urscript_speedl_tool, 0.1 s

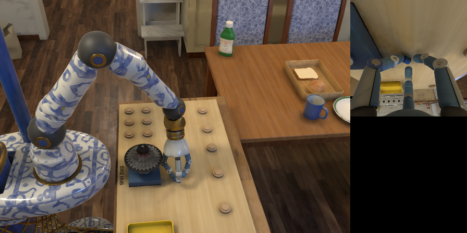R 24 959 782, 7 94 -33, 90 -20 -38, 24, tips 0 -20 146, 17 10 146, -18 10 147. Base. Camera 995, 1 66 75, 100 -1 0

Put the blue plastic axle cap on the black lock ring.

speedl(in_tool([-0.002, -0.004, 0.001, 0.03, 0.03, 0.14]), a=5)
rq_move(210)
set_thumb([0.000, 0.000, 0.000])
set_index([0.000, 0.000, 0.000])
set_middle([0.000, 0.000, 0.000])
set_base([0.000, 0.000, 0.00])
